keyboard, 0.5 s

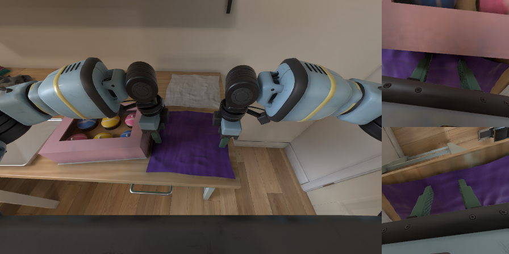R 111 378 249, -1 100 0, -8 0 -100, 50. L -113 379 267, 1 100 0, 6 0 100, 50. Base. Head 0 52. Camera 403, 0 79 62, 100 0 0

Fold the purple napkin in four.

R> f4 L> f4
